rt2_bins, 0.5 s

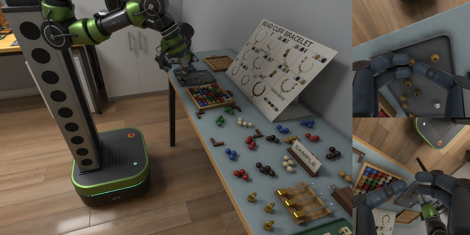R 354 -309 957, 0 26 -97, -71 68 18, 13, tips 0 -16 129, 12 14 130, -12 14 130. L 463 -111 806, -5 -11 -99, 42 90 -12, 3, tips 0 11 129, 12 -11 131, -12 -7 131. Base. Camera 186 -991 1308, 20 75 -63, 97 -26 0

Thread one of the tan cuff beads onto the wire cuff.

0 128 128 128 128 128 128 229 128 128 128 128 128 128 128 128 128 128 128 135 127 128 127 251 128 128 128 128 128 128 128 128 128 128 128 128
